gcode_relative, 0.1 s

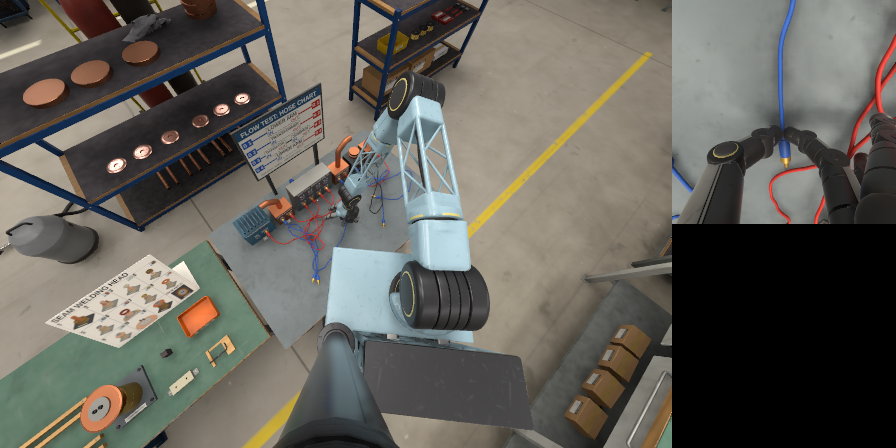R 501 196 36, 0 0 -100, 25 97 0, 0, tips 0 -13 176, 30 114 166, 0 9 178, -30 111 168. Base. Head 5 68. Camera -2 209 1182, 38 4 -92, 10 -100 0

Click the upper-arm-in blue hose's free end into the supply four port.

G91 G1 X-1.3 Y0.0 Z7.7
M100 (index) 0.0 -2.6 1.4
M100 (ring) 0.0 -2.8 1.2
